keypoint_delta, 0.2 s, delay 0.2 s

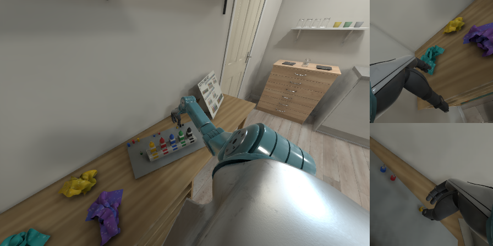R -56 522 676, 0 100 -1, -61 1 79, 24, tips 15 27 124, 24 66 125, 7 66 125. L -352 456 -90, 5 100 -3, 86 -6 -50, 96, tips 15 12 123, 21 -106 124, 4 -106 125. Base. Head -60 38. Camera 1370, 0 61 79, 100 0 0

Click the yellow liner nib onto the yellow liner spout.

R501501501500500502499499502t500500500i500500500m500501500 L500500500 B500500500
